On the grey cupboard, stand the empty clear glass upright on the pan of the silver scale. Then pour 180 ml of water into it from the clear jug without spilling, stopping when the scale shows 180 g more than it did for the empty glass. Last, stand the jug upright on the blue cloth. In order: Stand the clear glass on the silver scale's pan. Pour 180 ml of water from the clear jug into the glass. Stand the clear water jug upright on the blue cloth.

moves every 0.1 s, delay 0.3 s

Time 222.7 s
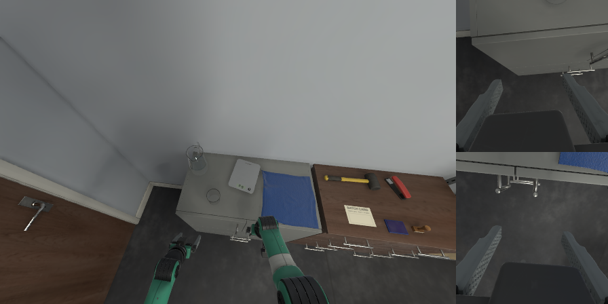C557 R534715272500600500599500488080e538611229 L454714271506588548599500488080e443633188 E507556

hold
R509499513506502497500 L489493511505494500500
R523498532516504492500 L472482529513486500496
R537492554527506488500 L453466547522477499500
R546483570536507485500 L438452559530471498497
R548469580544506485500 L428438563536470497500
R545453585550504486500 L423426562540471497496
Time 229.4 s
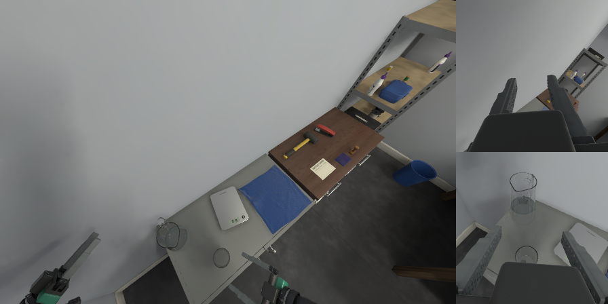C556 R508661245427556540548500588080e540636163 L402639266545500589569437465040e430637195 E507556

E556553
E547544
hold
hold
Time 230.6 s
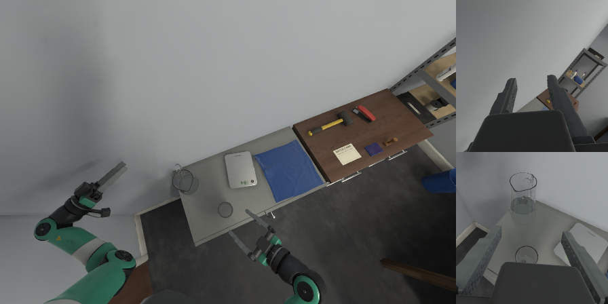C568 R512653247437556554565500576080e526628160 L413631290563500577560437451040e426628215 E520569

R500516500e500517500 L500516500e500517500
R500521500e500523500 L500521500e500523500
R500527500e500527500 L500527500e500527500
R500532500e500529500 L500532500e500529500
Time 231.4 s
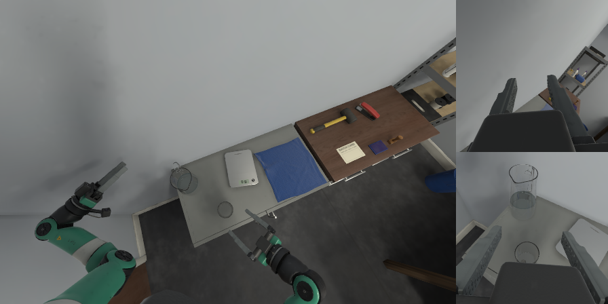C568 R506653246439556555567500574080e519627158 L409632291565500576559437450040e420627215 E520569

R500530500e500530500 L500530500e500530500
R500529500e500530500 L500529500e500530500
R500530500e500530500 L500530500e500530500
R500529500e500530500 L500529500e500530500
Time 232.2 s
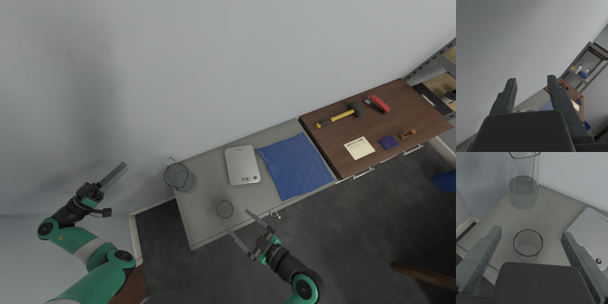C569 R511656243438556555566500575080e524628155 L413634288564500577560437450040e425629212 E520569

R500529500e500530500 L500530500e500530500
R500529500e500530500 L500529500e500530500
R500530500e500530500 L500530500e500530500
R500529500e500530500 L500529500e500530500
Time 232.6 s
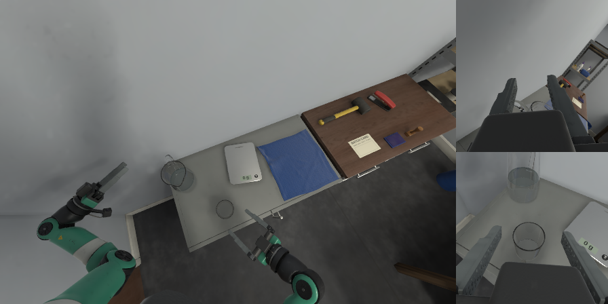C568 R507655245437556554565500576080e521628158 L409634289563500577560437451040e421628213 E520569

R500530500e500530500 L500530500e500530500
R500530500e500530500 L500530500e500530500
R500530500e500530500 L500530500e500530500
R500530500e500530500 L500529500e500530500
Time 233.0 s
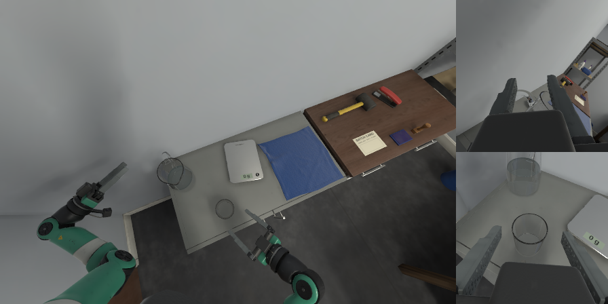C568 R507657244439556555567500574080e519629157 L409635290565500576559437450040e420630214 E520569

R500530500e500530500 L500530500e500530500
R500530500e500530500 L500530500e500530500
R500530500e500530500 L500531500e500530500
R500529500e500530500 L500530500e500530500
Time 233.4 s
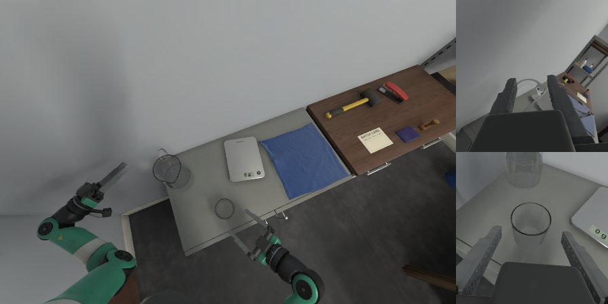C568 R509656245438556555567500574080e521629158 L411634291565500576559437450040e422629215 E520569

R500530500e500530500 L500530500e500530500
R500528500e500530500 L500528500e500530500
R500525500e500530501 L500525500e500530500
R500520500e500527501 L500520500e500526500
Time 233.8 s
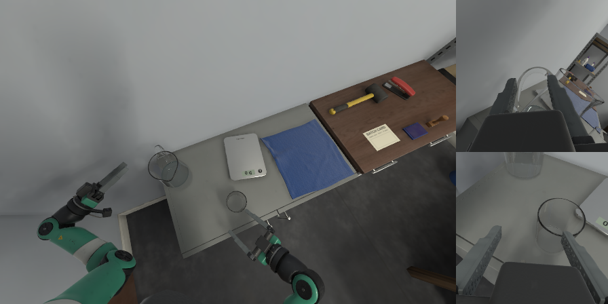C569 R509656244438556555566500575080e522628157 L411634288564500577560437450040e423629213 E520569

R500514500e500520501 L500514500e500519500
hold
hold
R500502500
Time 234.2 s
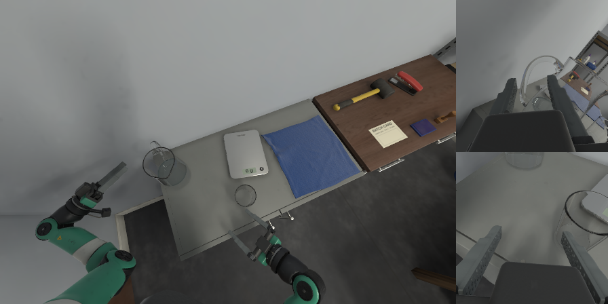C569 R509655247438556555566500575080e522629160 L411633292564500577560437450040e423629216 E520569

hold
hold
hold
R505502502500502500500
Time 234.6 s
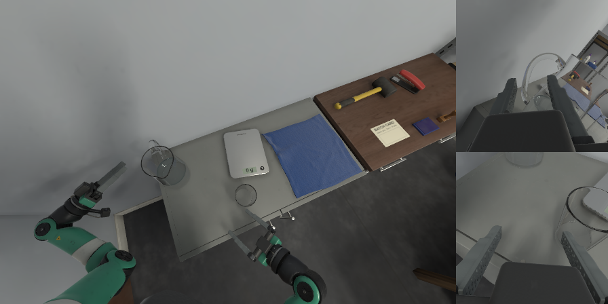C569 R509649246438556555566500575080e522625159 L411628291564500577560437450040e422625215 E520569

R510503504500505500500
R521506508500511500500
R530509512500517500500
R537511515500520500500
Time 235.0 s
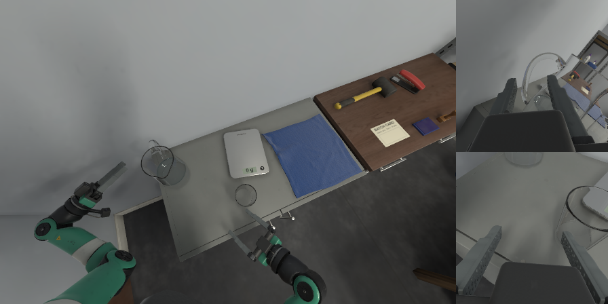C569 R509650246439556555567500574080e522625159 L411628291564500577560437450040e423625215 E520569

R537513518500521500500
R526516522500517499500
R511520527499512499500
R497519530
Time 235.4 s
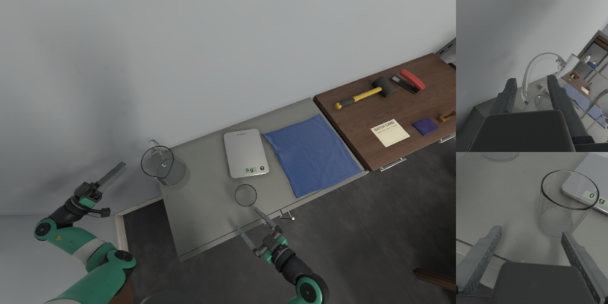C569 R518652249448556564578500563080e520625159 L411628291564500577560437450040e423625215 E520569

R488515531
R484510530500502500500
R483506528
R482504528
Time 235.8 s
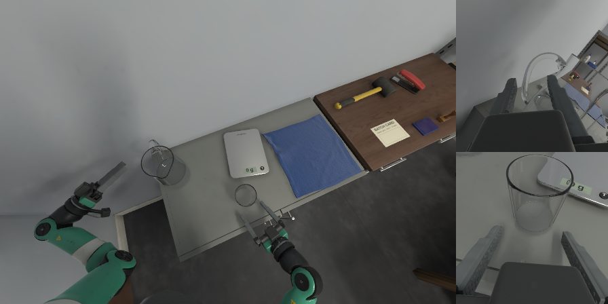C569 R522657257456557570585500553080e522625160 L411628291564500577560437450040e423625215 E520569

R483503527
R486502522
R490501516
R494501509
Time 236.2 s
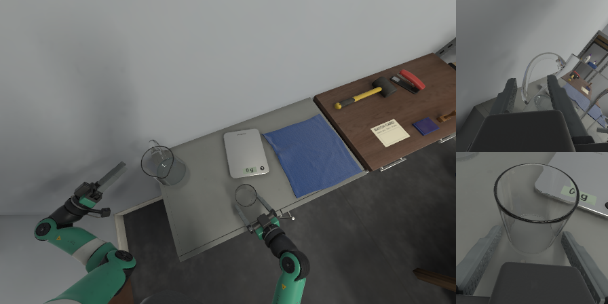C569 R517660266457557570586500552080e526626164 L411628291564500577560437450040e423625215 E520569

hold
hold
hold
hold
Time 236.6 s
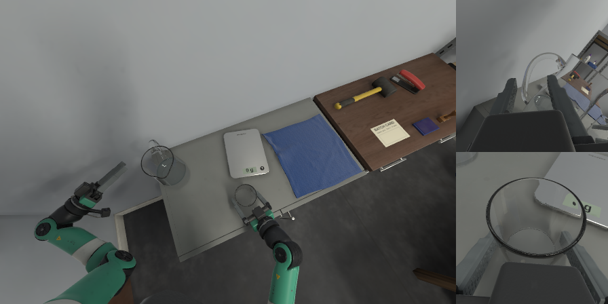C569 R514660271457557571586500552080e528627168 L411628291564500577560437450040e423625215 E520569

R500500500500500500460
R500500500500500500460
R500500500500500500460
R500500500500500500490
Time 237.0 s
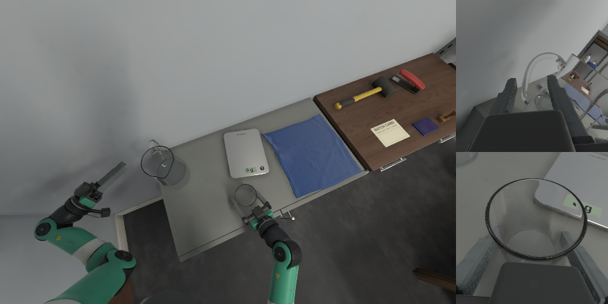C569 R513660271457557571586500552080e528627168 L411628291564500577560437450040e422625215 E520569

R500498500500500500490
R500496500500500500490
R500487501
R500473502
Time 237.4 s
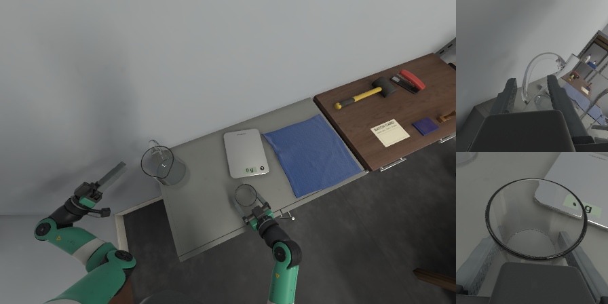C569 R513660271457557571586500552074e528627168 L411628291564500577560437450040e423625215 E520569

R501465511
R501464523
R502473540
R503483556
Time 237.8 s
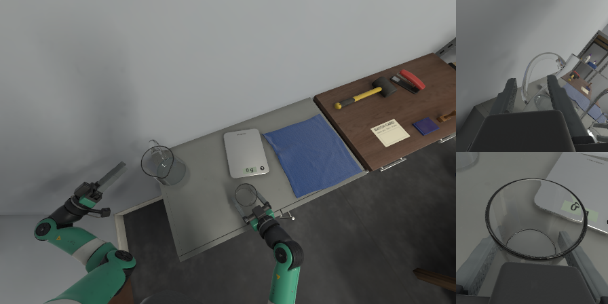C569 R513656271457557570586500552074e528627169 L411628291564500577560437450040e423625215 E520569

R504491567
R504495573
R504497576
R504498576
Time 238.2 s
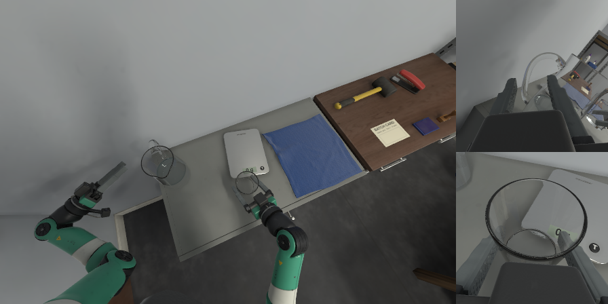C569 R514648283457557570585500552074e530627179 L411628291564500577560437450040e423625215 E520569

R504500575
R504502571
R504508559
R503515541
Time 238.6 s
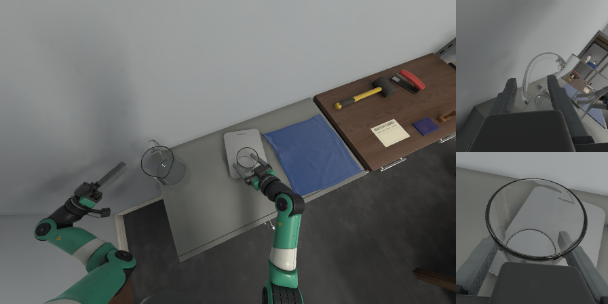C569 R515648305457557570585501552074e533622200 L411628291564500577560437450040e423625215 E520569

R503520524
R502521511
R501517504
hold
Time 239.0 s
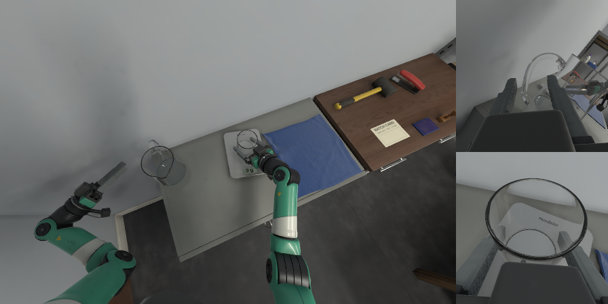C568 R515655322456557570585501552074e535617217 L410632289564500577560437450040e422630213 E520569

R500506500
hold
R500501500500500500510
hold
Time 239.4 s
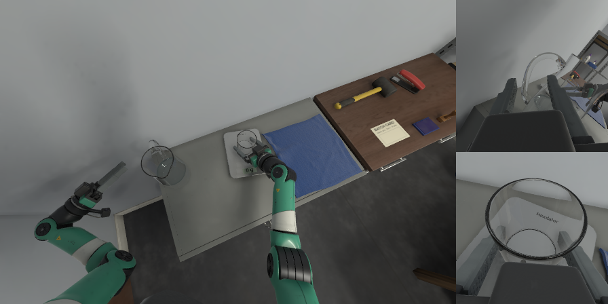C569 R516655325457557570586500552074e536609222 L411628291564500577560437450040e423625215 E520569

hold
R500501500
hold
hold
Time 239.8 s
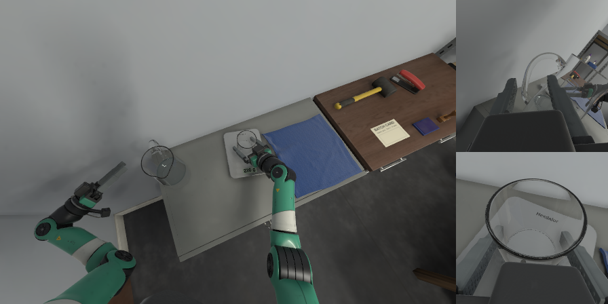C569 R516656325457557571586500552080e536609222 L411628291564500577560437450040e423625215 E520569

hold
R501500498
R503499495
R508498487
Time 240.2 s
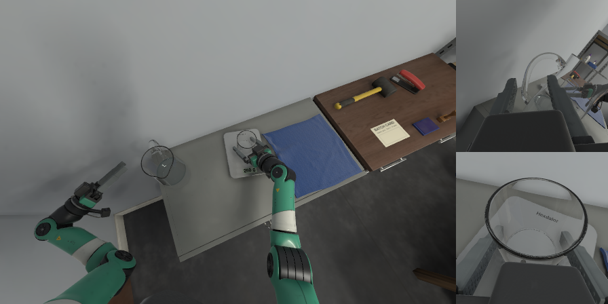C569 R516656325457557570586500552080e536609222 L411628291564500577560437450040e422625215 E520569

R514496478
R519494469
R522491463
R523483461
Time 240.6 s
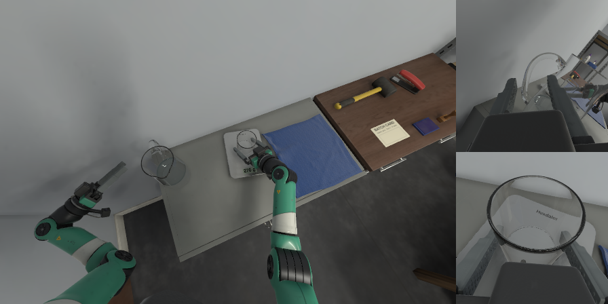C569 R517655323457557571586500552080e536610220 L411628291564500577560437450040e423625215 E520569

R524474462
R530466464501502500500
R539463467501504499500
R555470468501509498500
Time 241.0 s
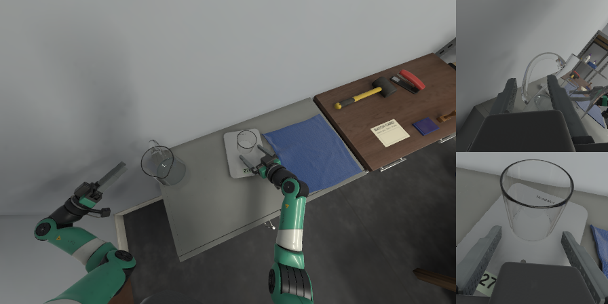C569 R524652312458557571586500551080e537617211 L411628291564500576560437450040e422625215 E520569

R570479468501514497500
R581488466501518497500
R586493462501521496500
R587495458501522496500 L501501502500501500500
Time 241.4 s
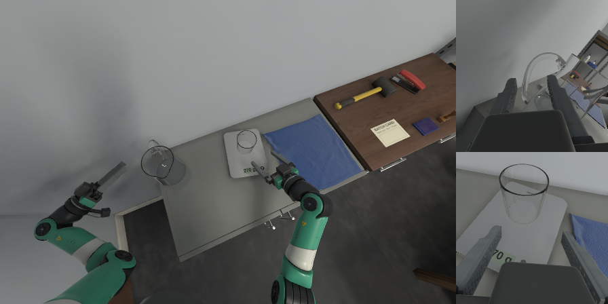C569 R536642302462557573588499547080e539620202 L411628291564500576560437450040e422625215 E520569

R586496452501523496500 L503502504
R583496446501524495500 L506504508500503500500
R580495441500525495500 L509506511500505500500
R575495435500525495500 L512508514500506500500
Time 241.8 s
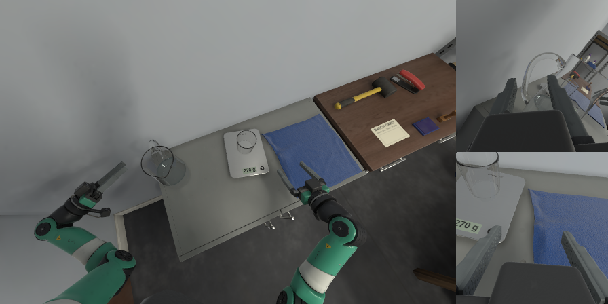C569 R561640291480557580596495528080e542623194 L411628291565500576559437450040e422625215 E520569

R571494431499526495500 L513508516500507500500
R566493426499526495500 L514508517500507500500
R560492421499527495500 L514509517500507500500
R554491417498527494500 L513509517500507500500
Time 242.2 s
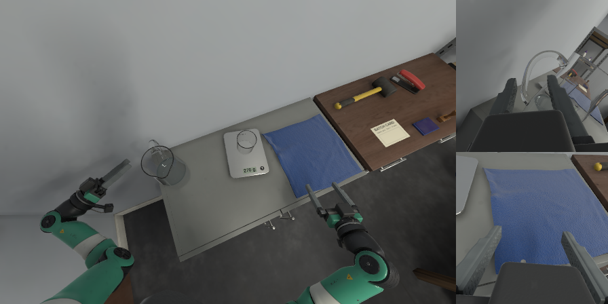C569 R585638273503557582599490503080e542625186 L414630294568500573557437447040e421625217 E520569

R548491414498528495500 L513509517500507500500
R540491415497527495500 L513508516499507500500
R532491421498525496500 L512507514499506500500
R522493439498519496500 L509505511
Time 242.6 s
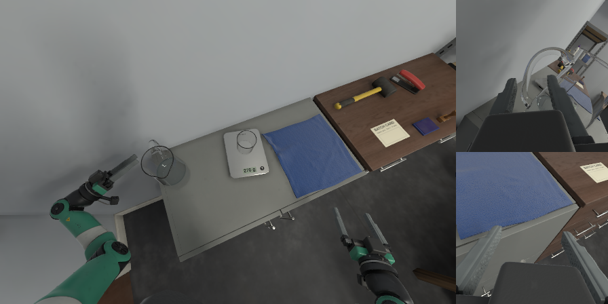C569 R602636250527557578596485477080e538626178 L418632299574500568552437443040e418624221 E520569

R514495458498513497500 L506504507500503500500
hold
R504499489499504499500
hold
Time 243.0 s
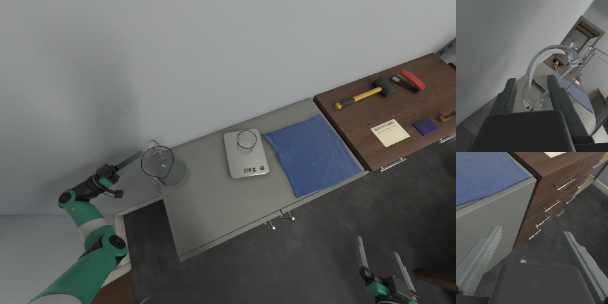C569 R612633228547556568587481455080e532627174 L421634303578500563549437440040e416622225 E520569

hold
hold
hold
L504500504500502500500
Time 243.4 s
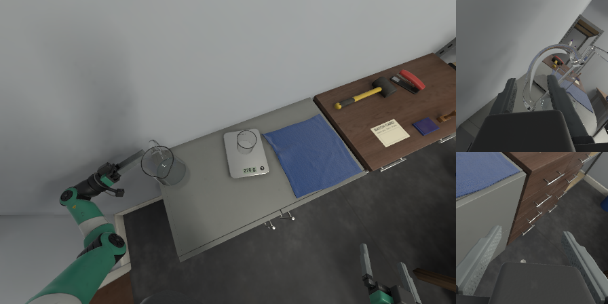C569 R613632224551557565585479452080e530627174 L422635304578500562548437439040e415622226 E520569

L509500508500505500500
L518500515500509500500
R500500501 L525500520500512500500
L530500522500511500500
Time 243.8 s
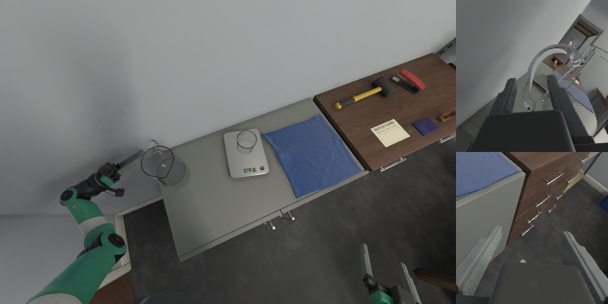C569 R613633223551557565585479451080e530627174 L422635304579500562548437439040e415622226 E520569

L531500521
L530500519
L529500517
L524500514
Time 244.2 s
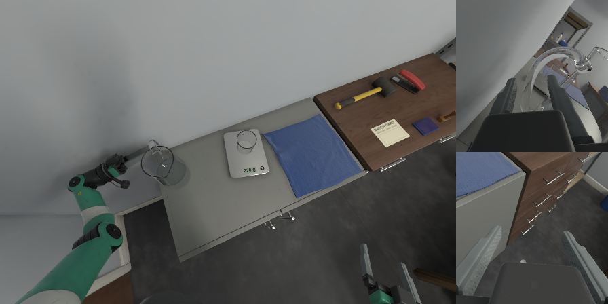C569 R613633224551556565585479451080e530627174 L429635310585499553540437434040e413619233 E520569

L518500511
L511500507
hold
hold
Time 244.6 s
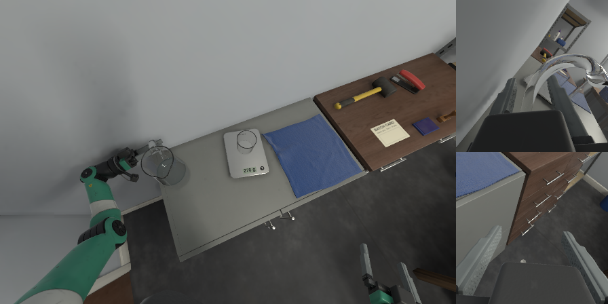C569 R613632224551556565585479451080e530627174 L438635315586499551539437433040e415618236 E520569

L501500500500500501460
hold
hold
hold
